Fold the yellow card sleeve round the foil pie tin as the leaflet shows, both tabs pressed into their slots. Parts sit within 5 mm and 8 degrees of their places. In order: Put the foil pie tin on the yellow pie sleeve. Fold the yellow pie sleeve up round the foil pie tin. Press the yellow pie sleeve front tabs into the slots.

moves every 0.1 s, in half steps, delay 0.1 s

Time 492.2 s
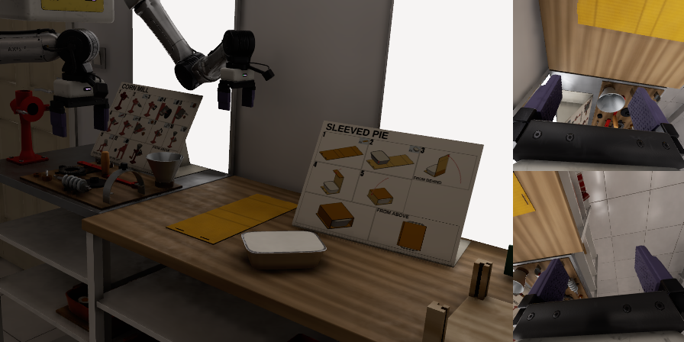C515 R408562559500600500438500421094e327519566 L489561665500600500438500421094e450543731

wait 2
R500502500e500494502 L500502500e498494502
Re499488504 Le495484503
Re501482506 Le491478505
Re501478508 Le491474505
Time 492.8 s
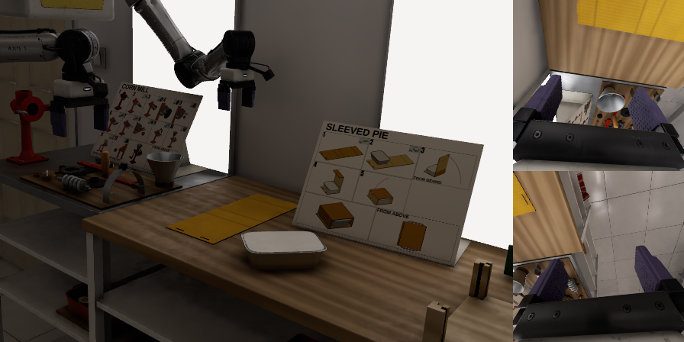C515 R408562559500600500438500421094e327517567 L489561665500600500438500421094e450541732

Re501476508 Le489470504
Re500474510 Le489468504
Re503474509 Le491468505
R500500500e503476509 L500500500e491470503
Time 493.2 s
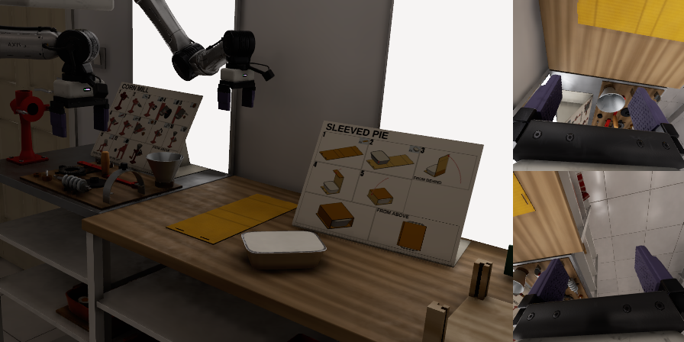C515 R408562559500600500438500421094e327512569 L489561665500600500438500421094e448535733

R500498500e501480506 Le493476503
Re501486504 L500498500e496482501
L500498500e498490502
hold
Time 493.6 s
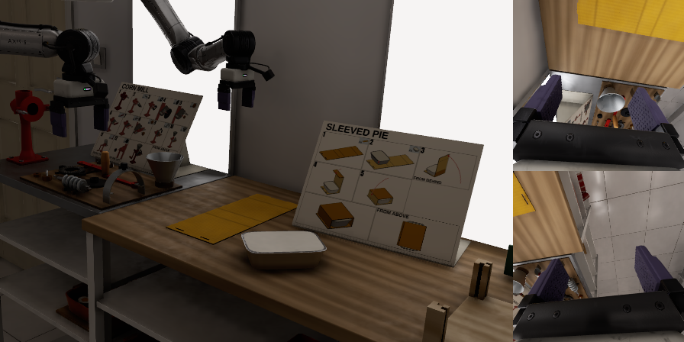C515 R408562559500600500438500421094e328508570 L489561665500600500438500421094e447530733

hold
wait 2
B502500500
B507500500
B515500500
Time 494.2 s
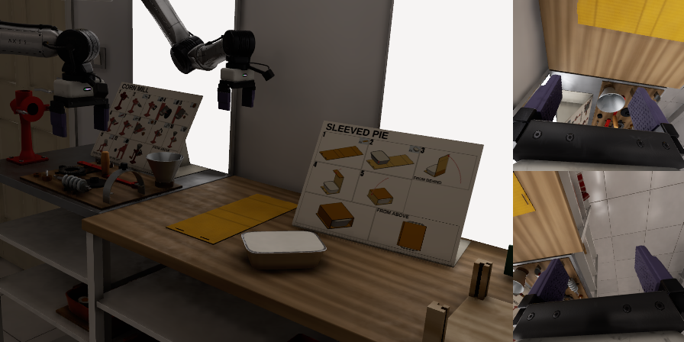C515 R408562559500600500438500421094e328508570 L489561665500600500438500421094e447530733

B524500500
B533500499
B540500499
B547501499
